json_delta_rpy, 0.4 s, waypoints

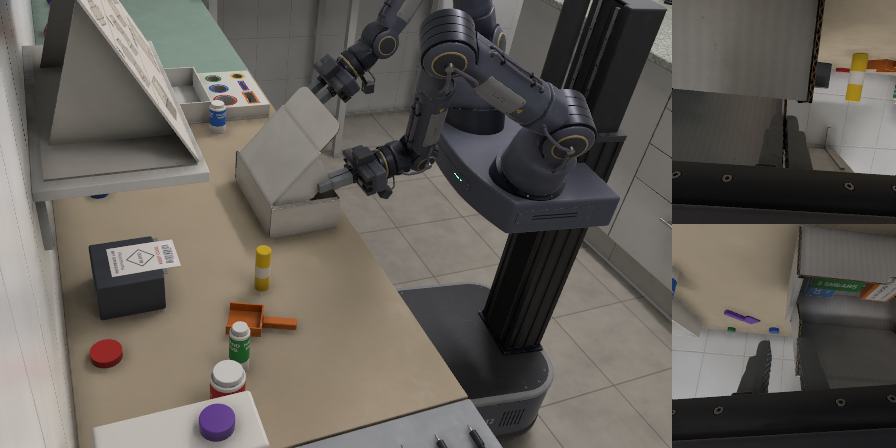R 513 -105 167, 76 15 -63, -30 95 -14, 25. L 520 129 108, 96 18 -22, -19 98 -1, 2. Base. Camera 850 1195 826, -26 -76 -59, -96 25 11

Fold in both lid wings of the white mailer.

{"right": {"position": {"x": -1.0, "y": -6.4, "z": 55.3}, "rotation": {"roll": -18.3, "pitch": 16.8, "yaw": 20.5}, "grip": 0.39}, "left": {"position": {"x": 0.1, "y": -0.1, "z": 0.2}, "rotation": {"roll": 0.1, "pitch": -0.3, "yaw": 0.1}, "grip": 0.00}, "base": {"forward": 0.1, "left": 0.2, "turn_left": 0.0}}
